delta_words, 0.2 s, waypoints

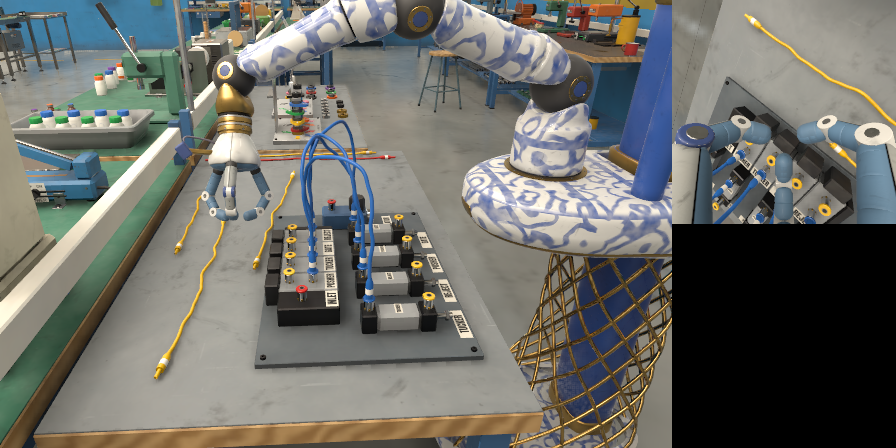R -177 373 759, 1 89 -46, -5 46 88, 29, tips 0 -23 132, 20 11 132, -20 11 132. Base. Camera 1309, 0 45 89, 100 1 0

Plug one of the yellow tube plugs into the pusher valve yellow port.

R left 23 down 70 away 5 tipnear 4 cw 6 tipright 1 close 1t500500500i500500500m500500500 B500500500
